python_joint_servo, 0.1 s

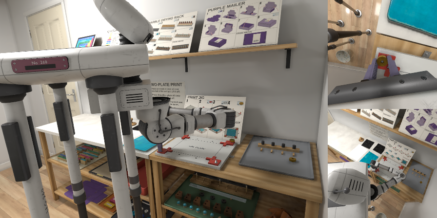R joints -19 84 -91 135 -95 93 164, 261 343 842, 0 1 -100, 19 98 1, 28. Torso joints 603. Base. Camera 238 -739 1326, 5 97 -23, 99 -7 -7
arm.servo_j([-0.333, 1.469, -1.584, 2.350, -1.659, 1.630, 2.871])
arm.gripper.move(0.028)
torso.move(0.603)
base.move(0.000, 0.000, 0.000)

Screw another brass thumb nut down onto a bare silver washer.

arm.servo_j([-0.332, 1.468, -1.584, 2.350, -1.660, 1.630, 2.879])
arm.gripper.move(0.038)
